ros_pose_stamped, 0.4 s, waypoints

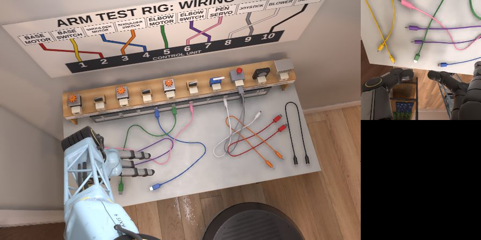R 533 517 126, -20 -7 -98, 4 -100 6, 30, tips 0 -28 158, 30 125 157, 0 26 160, -30 122 159. Base. Camera 362 338 1157, 28 -8 -96, -27 -96 0
pose: {position: {x: 0.5334, y: 0.5171, z: 0.1257}, orientation: {x: 0.994, y: 0.015, z: -0.101, w: 0.032}}
gripper: {position: 0.0303}
thumb: {thumb_x: 0.0000, thumb_y: -0.0280, thumb_z: 0.1579}
index: {index_x: 0.0303, index_y: 0.1245, index_z: 0.1568}
middle: {middle_x: 0.0000, middle_y: 0.0256, middle_z: 0.1600}
ring: {ring_x: -0.0303, ring_y: 0.1223, ring_z: 0.1592}
base: {forward: 0.0000, left: 0.0000, turn_left: 0.000}

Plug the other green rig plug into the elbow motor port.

pose: {position: {x: 0.5318, y: 0.5198, z: 0.0425}, orientation: {x: 0.994, y: -0.004, z: -0.103, w: 0.025}}
gripper: {position: 0.0301}
thumb: {thumb_x: 0.0000, thumb_y: -0.0271, thumb_z: 0.1578}
index: {index_x: 0.0303, index_y: 0.1248, index_z: 0.1566}
middle: {middle_x: 0.0000, middle_y: 0.0251, middle_z: 0.1599}
ring: {ring_x: -0.0303, ring_y: 0.1240, ring_z: 0.1573}
